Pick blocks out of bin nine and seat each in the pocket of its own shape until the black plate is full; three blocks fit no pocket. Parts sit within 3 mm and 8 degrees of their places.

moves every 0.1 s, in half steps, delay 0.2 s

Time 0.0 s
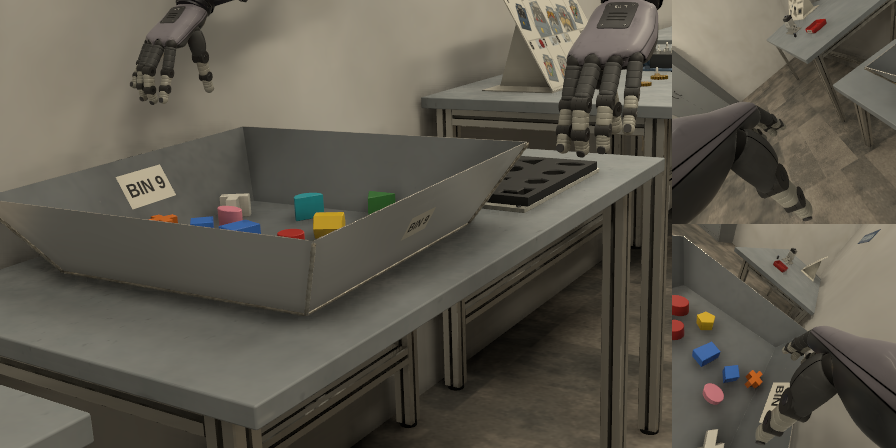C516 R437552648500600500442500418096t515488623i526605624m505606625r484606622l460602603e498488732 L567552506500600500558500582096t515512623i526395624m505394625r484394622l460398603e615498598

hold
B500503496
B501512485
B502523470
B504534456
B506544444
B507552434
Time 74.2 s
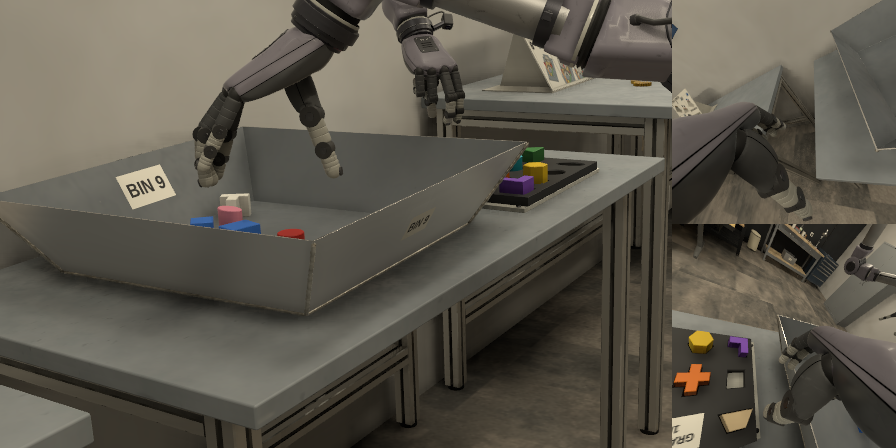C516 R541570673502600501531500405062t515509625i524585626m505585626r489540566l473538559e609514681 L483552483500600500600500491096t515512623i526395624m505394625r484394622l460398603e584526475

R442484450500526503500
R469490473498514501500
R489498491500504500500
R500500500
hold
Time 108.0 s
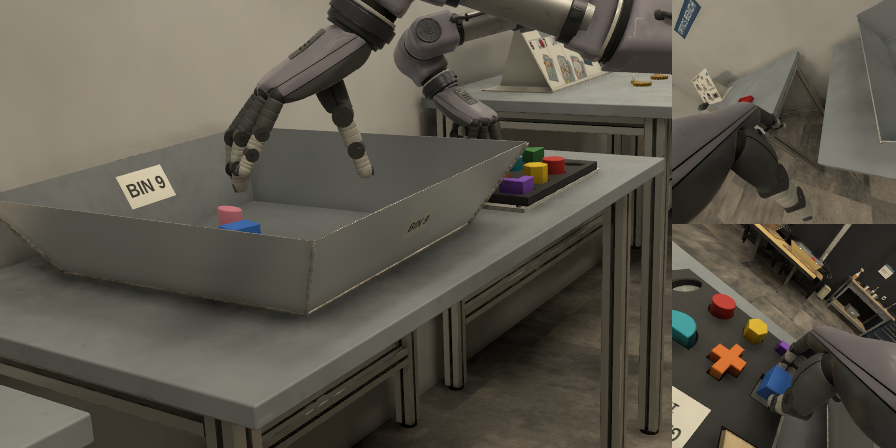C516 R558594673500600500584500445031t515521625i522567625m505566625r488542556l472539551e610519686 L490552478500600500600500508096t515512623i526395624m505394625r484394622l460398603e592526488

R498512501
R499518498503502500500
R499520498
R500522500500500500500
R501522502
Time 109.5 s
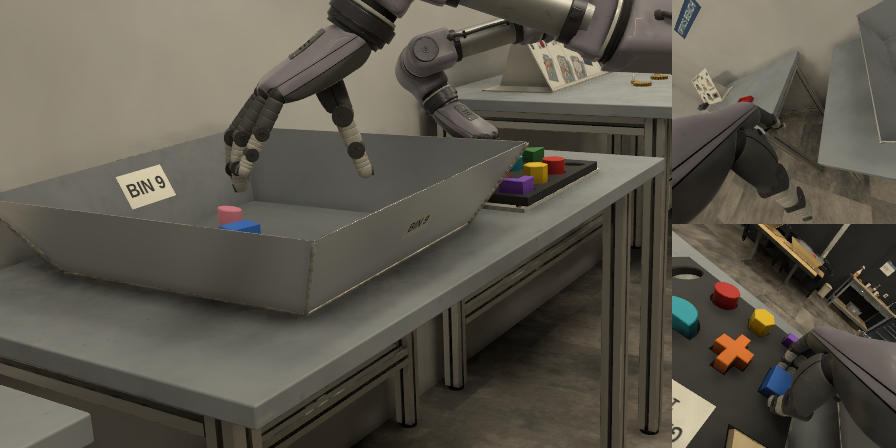C516 R558601674500600501583501445034t515519624i522568625m505567626r488542556l472540551e609523681 L490552478500600500600500508096t515512623i526395624m505394625r484394622l460398603e592526488

Rt500499500i500502500m500502500
R498476501t500495500i501506500m500506500r500500501l500500501
R498442501t500493500i501510500m500511500r500499505l500499504
R493410500500504500500t500495500r500498506l501498505
R483390497500508500500t500498500r500498506l500498505
R459392488499520498500t500501500m500502499r500499505l500499504
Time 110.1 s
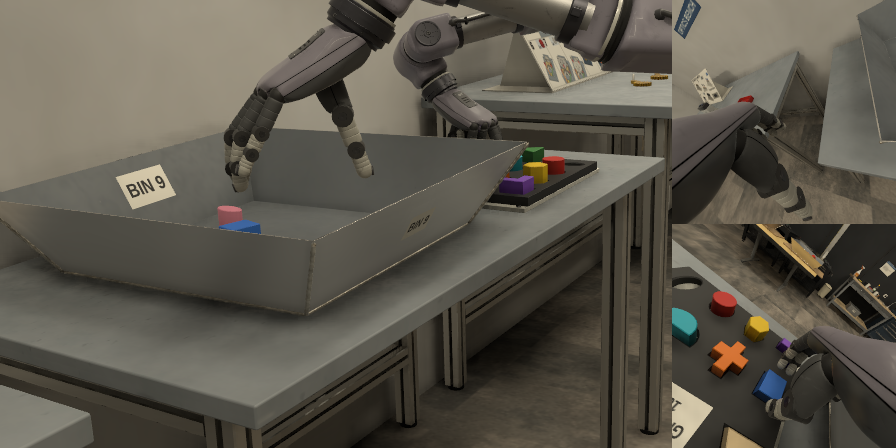C516 R558593673500600501583501445049t515513624i523577626m505576626r488541559l473539554e610520685 L490552478500600500600500508096t515512623i526395624m505394625r484394622l460398603e592526488

R431410476497534500500t500502500l500500503
R405440467497546500500
R390476463497554500500r500500501
R381500458497560500500
R380512460498558501500
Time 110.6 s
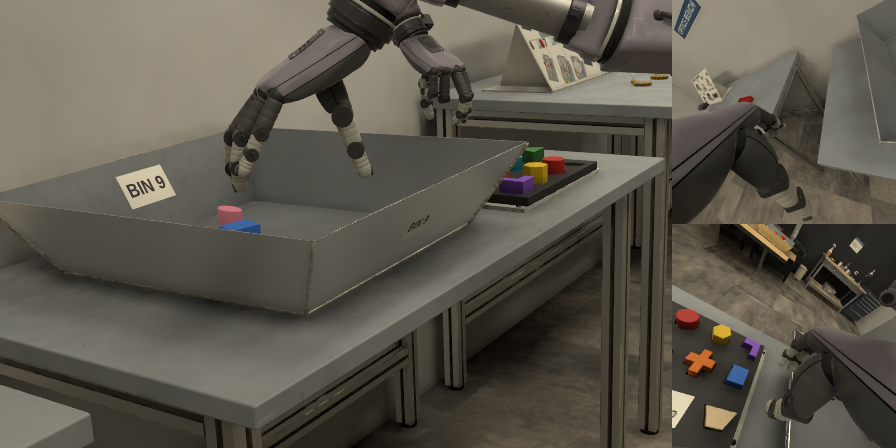C516 R541570668500600502564501424051t515514624i523579625m505580625r489540565l473537559e600505705 L490552478500600500600500508096t515512623i526395624m505394625r484394622l460398603e592526488

R380518463500558500500
R380518463501558502500
R379518461500558503500
R383518461500558503500
R382518462501558502500
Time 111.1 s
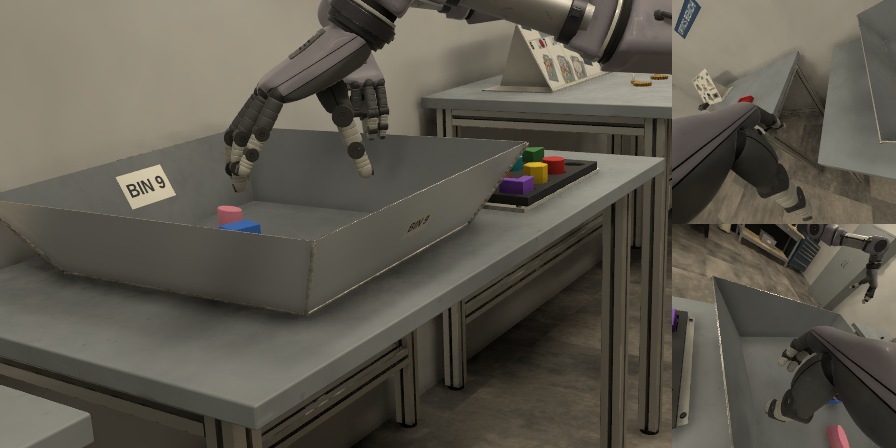C516 R509574658501600500516500401051t515514624i523579625m505580625r489540566l473537559e583522686 L490552478500600500600500508096t515512623i526395624m505394625r484394622l460398603e592526488

R379520461501558502500
R380522460502558503500
R380524460502558503500
R384526462502556503500
R383530464502558503500
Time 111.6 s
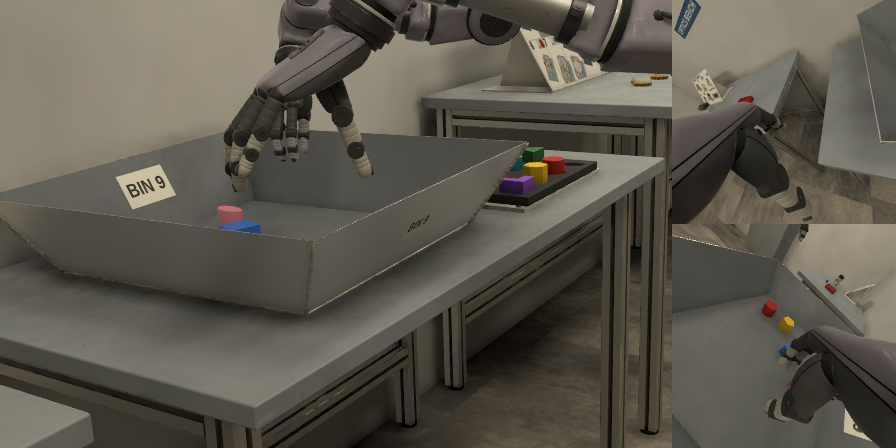C516 R478579647501600500464500407051t515514624i523579625m505580625r489540566l473537559e564528666 L490552478500600500600500508096t515512623i526395624m505394625r484394622l460398603e592526488

R403534468502548503500
R431536476502534503500
R461528486502520503500
R487512495
R498506501501502502500
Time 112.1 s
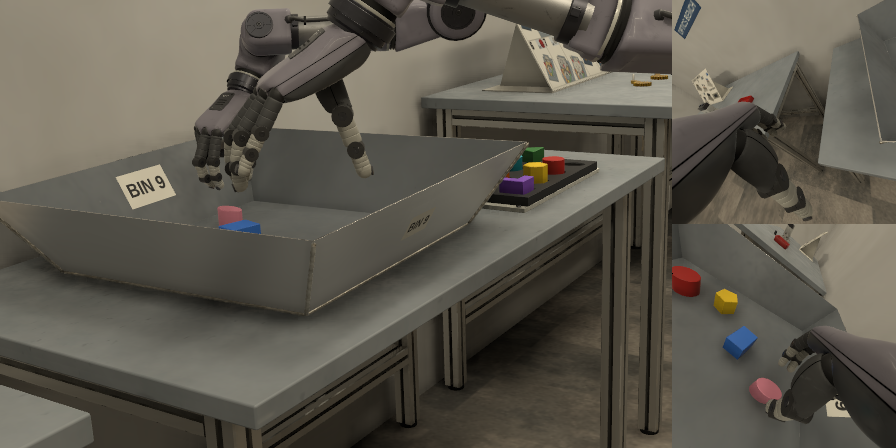C516 R452588639500600500429500430051t515514624i523579625m505580625r489540566l473537559e546524647 L490552478500600500600500508096t515512623i526395624m505394625r484394622l460398603e592526488

hold
Rt500501500i500499500
R500518500t500504500i500496500m500496500
R500546500t500505500i500495500
R500558500t500505500i500495500m500495500
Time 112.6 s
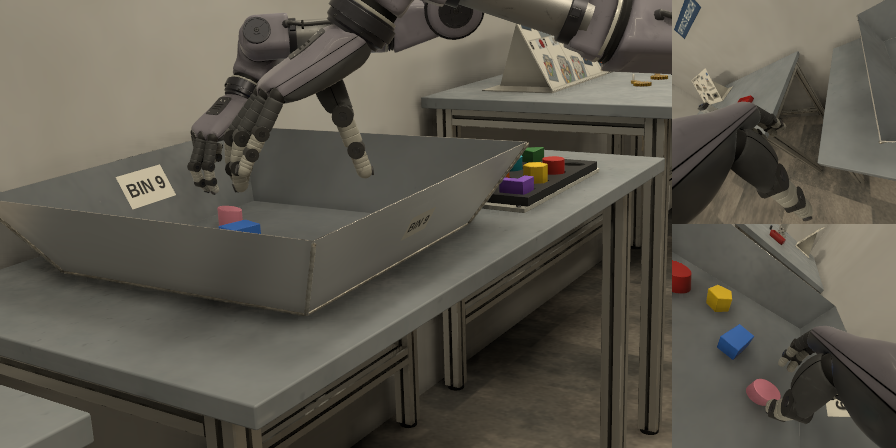C516 R452589639500600500428500431050t515514624i523579626m505580625r489540566l473537559e546524647 L490552478500600500600500508096t515512623i526395624m505394625r484394622l460398603e592526488

R500556500500502500500t500504500i499495500m500496500
R500536500t500504500i499495500m500496500
Rt500504500i499494500m500496500
R500502500t500504500i499494500m500496500
Rt500505500i499494500m500496500
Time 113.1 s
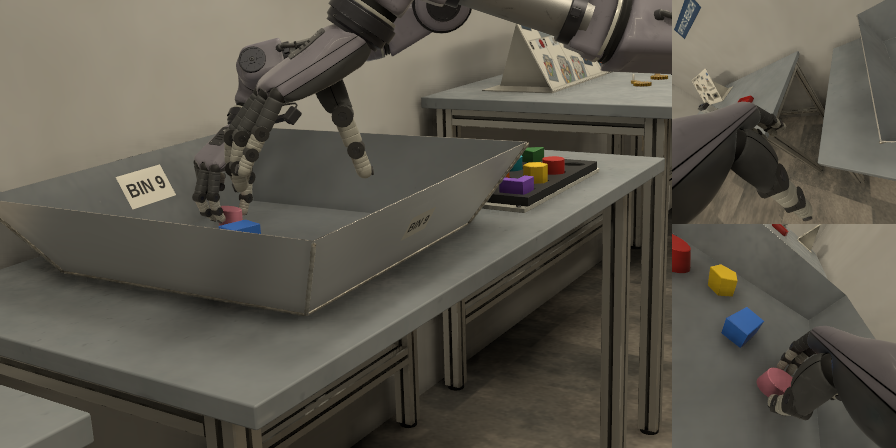C516 R452601639500600500428500431035t515521625i523570626m505573625r489540566l473537559e541522646 L490552478500600500600500508096t515512623i526395624m505394625r484394622l460398603e592526488

Rt500505500i499494500m500496500
Rt500505500i499494500m500496501
Rt500500499i500499499m500496500
Rt500500499m500495500
Rm500494499
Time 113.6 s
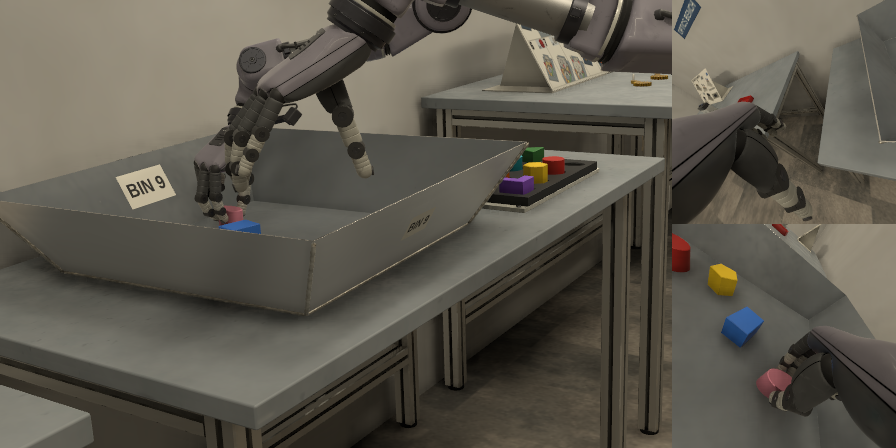C516 R452601639500600500427500431025t515525625i522564626m505566626r489540566l473537559e541522646 L490552478500600500600500508096t515512623i526395624m505394625r484394622l460398603e592526488

Rt501503500i500498500m500500499
R500498500t501510499i500496500m500499499r500500499l500500499
R500478500t501515497i499493498m500497498r500500497l500500497
R500450500t501516496i499492498m500494498
R512426503500494500500i499490497m500492497r500500497l500500498
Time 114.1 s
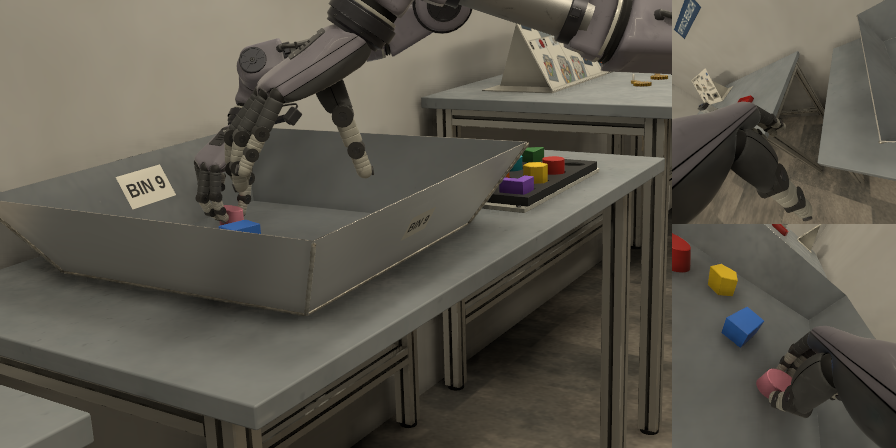C516 R452600639500600500427500431024t515526625i522564626m505565625r489540565l473537558e541522646 L490552478500600500600500508096t515512623i526395624m505394625r484394622l460398603e592526488

R529410509500488500500r500500497l500500498
R550408515502482499500l500500498
R567412521500476497500m500493498r500500497l500500498
R576422524499472498500
R582428525499468498500r500501497l500501498
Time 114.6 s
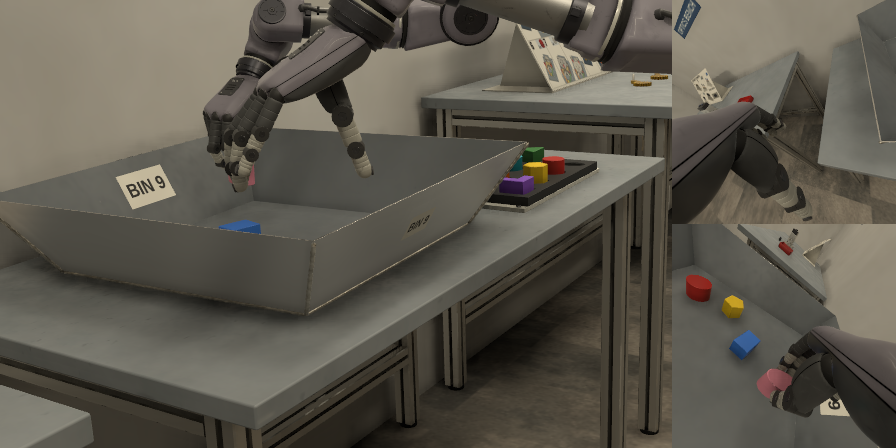C516 R460579641499600501434500424022t514526624i522563626m505564625r489540561l473537554e552527651 L490552478500600500600500508096t515512623i526395624m505394625r484394622l460398603e592526488

R574442521498470497500
R557458518498476497500
R534476510499486498500r500501499l500501499
R515490504
hold
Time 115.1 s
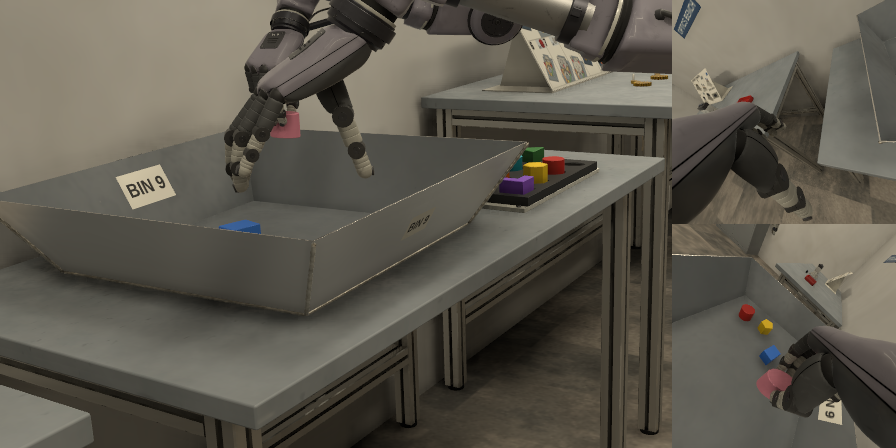C516 R478563647499600501454500411022t514526624i522563626m505564625r488541557l473538552e565528666 L490552478500600500600500508096t515512623i526395624m505394625r484394622l460398603e592526488

Rr500501499l500501499
R498500501499500498500
B496498495
B489495484
B479490469
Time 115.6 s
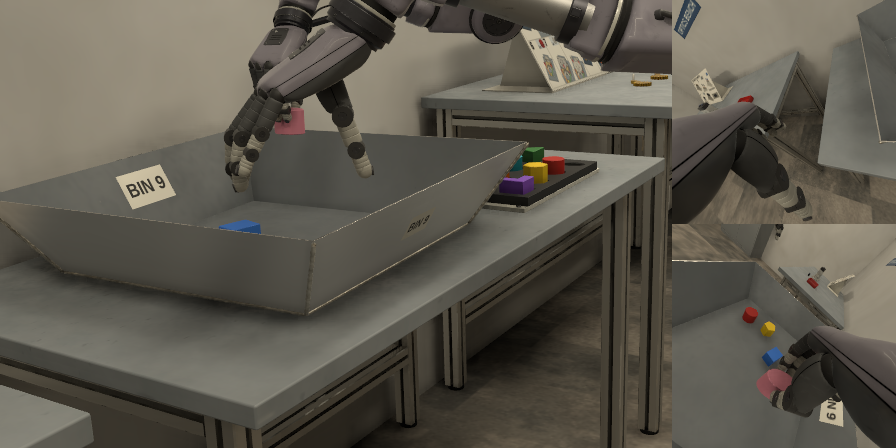C516 R478563647500600500455500411022t514526624i522563626m505564625r488542556l472540551e566528668 L490552478500600500600500508096t515512623i526395624m505394625r484394622l460398603e592526488

B469486454
B462483444
B456481436
B452479429
B449478425
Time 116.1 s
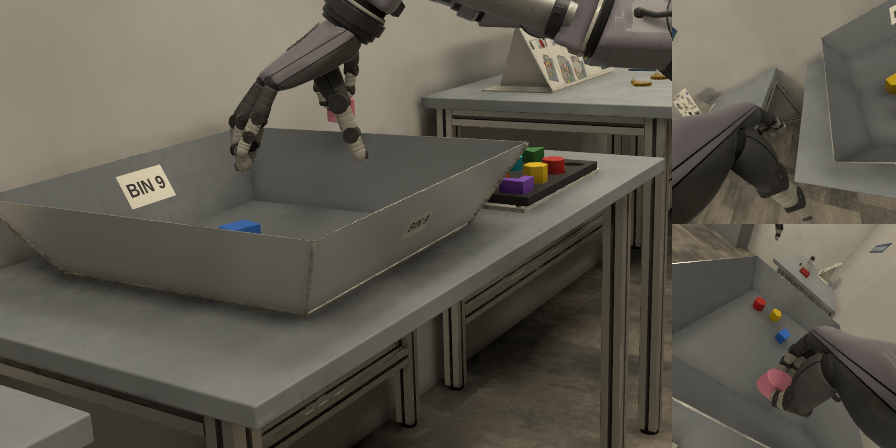C516 R508563676500600500440500420022t514526624i522563626m505564625r488543556l472540551e598528682 L490552508500600500600500491096t515512623i526395624m505394625r484394622l460398603e592526500

B449478426
B451480430
B457482437
B465485448
B473488459
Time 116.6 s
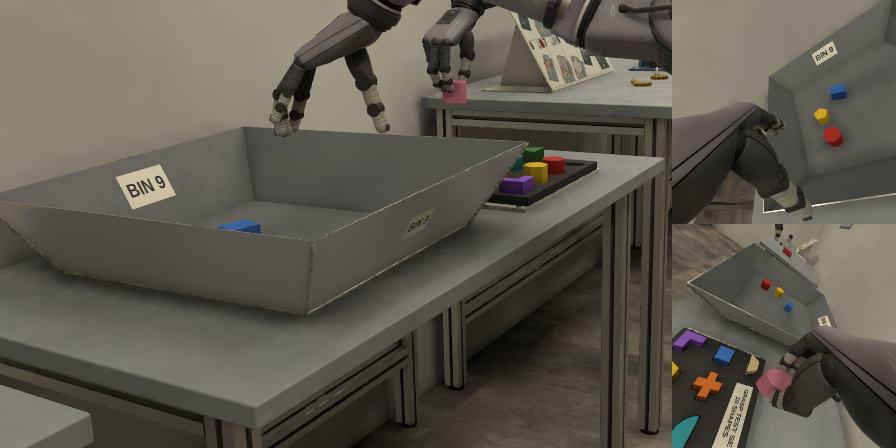C516 R562563710500600500421500439022t514526624i522563626m505564625r488543556l472540551e650528692 L501552552500600500594499465096t515512623i526395624m505394625r484394622l460398603e596526518

B484492475
B493496489
hold
hold
hold
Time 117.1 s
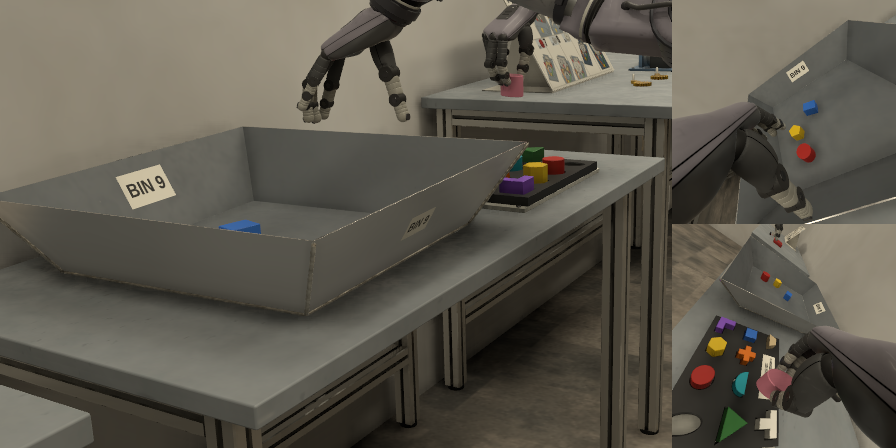C516 R581563717500600500416500446022t514526624i522563626m505564625r488543556l472540551e667528692 L506552566500600500590500457096t515512623i526395624m505394625r484394622l460398603e598526523

hold
hold
hold
R529518492500490500500
R560540484500478500500
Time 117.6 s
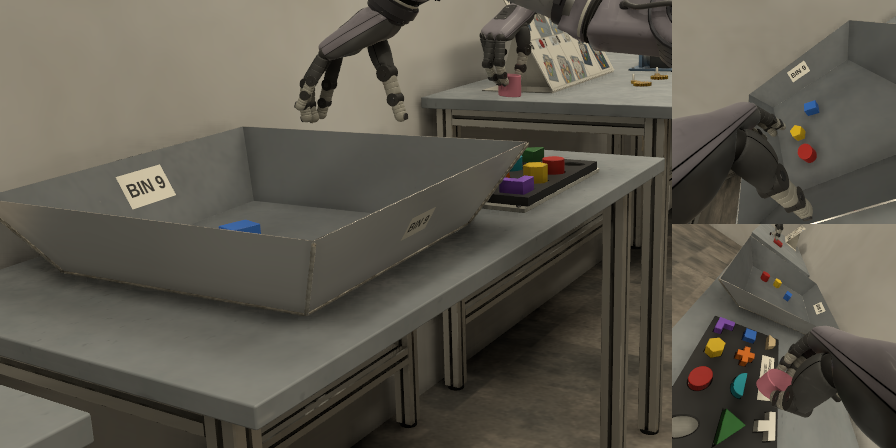C516 R580563717500600500416500445022t514526624i522563626m505564625r488543556l472540551e666528692 L505552565500600500590500457096t515512623i526395624m505394625r484394622l460398603e598526523

R584560479500470500500
R590570477500468500500
R587584477500468500500
R575588481500474500500
R551584485500482500500
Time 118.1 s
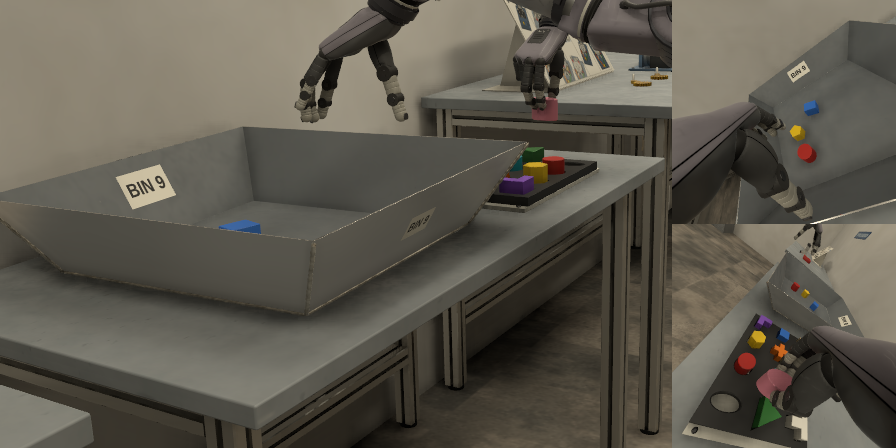C516 R598576712500600500431500428022t514526624i522563626m505564625r488543556l472540551e680527692 L505552565500600500590500457096t515512623i526395624m505394625r484394622l460398603e598526523

R523566494500492500500
R506538498
R500514500500498500500
hold
hold
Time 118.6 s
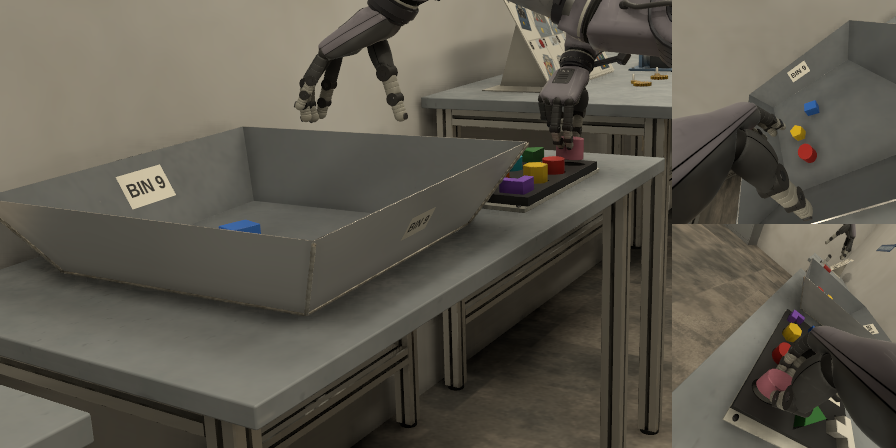C516 R607593710500600500439500421022t514526624i522563626m505564625r488543556l472540551e685529687 L505552565500600500590500457096t515512623i526395624m505394625r484394622l460398603e598526523

R500498500
hold
R500498500
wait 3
R500504500499502498500
R497510500496502498500
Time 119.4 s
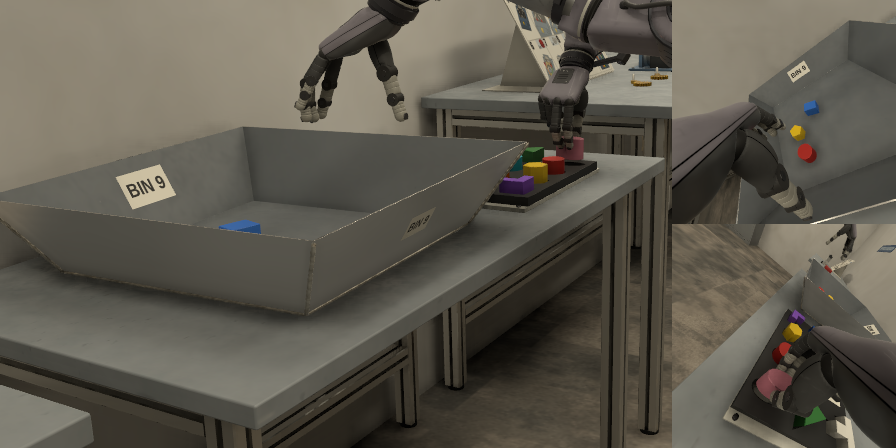C516 R607593710500600500440500420022t514526624i522563626m505564625r488543556l472540551e685529687 L505552565500600500590500457096t515512623i526395624m505394625r484394622l460398603e598526523

R497516500
R500520500499500498500
R500524500
R500524500
R500514500
